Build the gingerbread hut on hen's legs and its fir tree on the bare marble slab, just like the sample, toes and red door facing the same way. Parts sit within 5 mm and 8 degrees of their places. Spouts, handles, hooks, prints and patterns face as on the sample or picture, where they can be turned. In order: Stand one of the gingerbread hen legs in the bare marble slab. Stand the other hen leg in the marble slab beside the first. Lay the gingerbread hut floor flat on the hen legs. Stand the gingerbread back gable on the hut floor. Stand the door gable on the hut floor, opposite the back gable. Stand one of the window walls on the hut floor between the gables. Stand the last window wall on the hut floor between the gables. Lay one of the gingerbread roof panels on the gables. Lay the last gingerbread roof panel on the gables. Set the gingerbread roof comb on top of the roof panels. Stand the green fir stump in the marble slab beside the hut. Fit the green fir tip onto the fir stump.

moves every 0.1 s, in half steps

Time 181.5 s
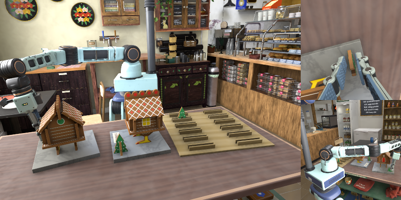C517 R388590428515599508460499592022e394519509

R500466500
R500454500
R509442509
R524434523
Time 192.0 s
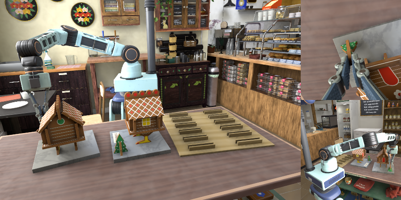C517 R392574430508598484592499539007e389495529

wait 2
R500502500
hold
R500504500
R500506500
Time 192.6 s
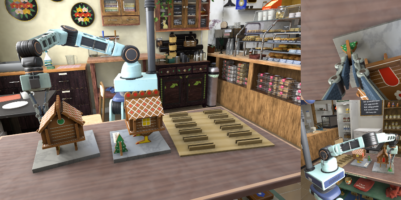C517 R391575430508598484592499539007e389495529

R500506500
R500506500e496506502
R501506502e496508502
R500508500e498506501
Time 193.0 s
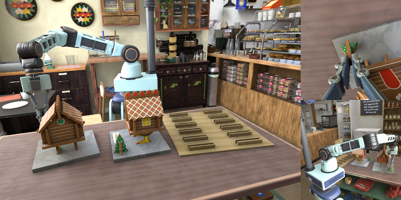C517 R392577431508598484592499539007e388496529

R500508500e499504498
R500510500e498504501
R500514500e497508499
R500512500
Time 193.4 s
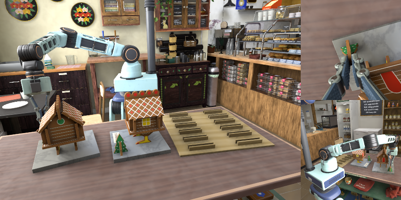C517 R391579430508598484592499539007e388497529

R500512500
R500512500
R500512500
R500508500
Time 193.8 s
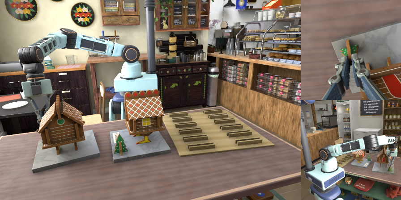C517 R392581431508598484592499539007e388498528

R500506500
hold
hold
hold
R500500500501500502540
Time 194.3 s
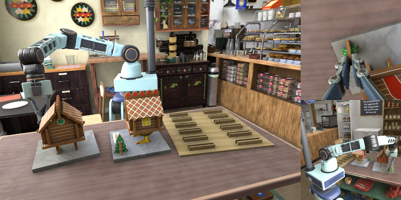C517 R392582430508598484592499539007e388499528

R500500500501500502540
R500500500500500500540
R500500500500500500540
R500500500500500500540
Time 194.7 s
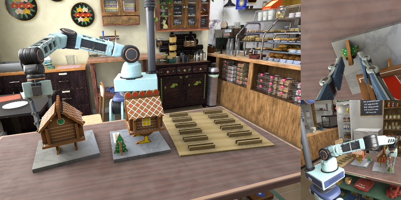C517 R392582430507599485592500539040e388499528

R500500500500500500540
R500500500500500500540
R500500500500500500540
R500500500500500500540
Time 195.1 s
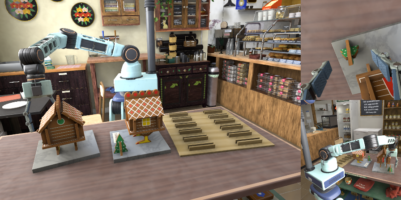C517 R392582430507599485592500539097e388498528

R500500500500500500540
R500500500500500500527
hold
hold
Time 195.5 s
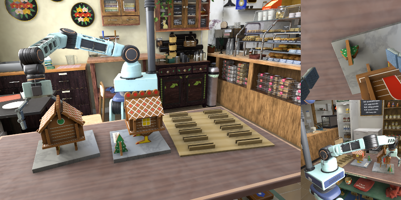C517 R392582430507599485592500539138e388498528

hold
R500494500
R500486500
R498472501
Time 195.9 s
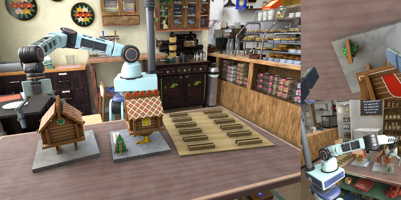C517 R392580430507599485592500539138e388498528

R499458503
R498444513e502476521
R494434531e499470537
R490434549e499464553
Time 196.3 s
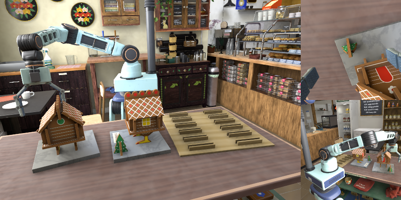C517 R391567435507599484592500539138e389492532

R487440561e498462564
R488454563e499470562
R489468556
R492478540
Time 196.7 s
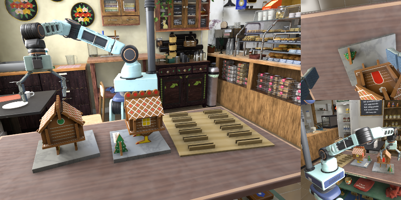C517 R388558448507599484592500539138e388485545

R494486523
R496494514500500500500
hold
hold
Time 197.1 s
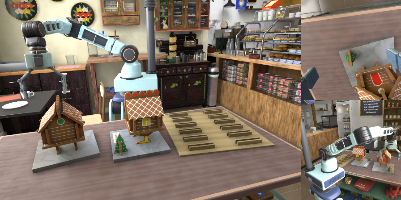C517 R387557450507598484592500539138e389484549

hold
hold
R500500500
hold
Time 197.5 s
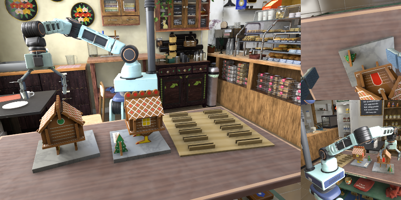C517 R387557450507599484592500539138e389484549

hold
hold
hold
hold
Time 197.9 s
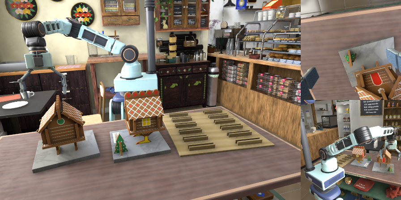C517 R387557450507599484592500539138e389484549

done
